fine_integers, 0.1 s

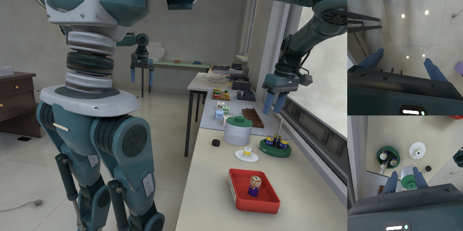R 357 -437 176, 8 12 -99, -84 55 0, 42. L 463 218 168, 0 0 -100, 0 100 0, 110. Base. Camera -394 -492 369, 82 48 -33, 52 -85 6
35701,-43742,17572,-14348,26512,991,4166,46325,21821,16800,2,-31399,11,11000,0,0,0

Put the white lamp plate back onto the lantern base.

32574,-40624,15783,-13808,27791,274,4166,46346,21829,16828,7,-31404,7,11000,-1,-4,0
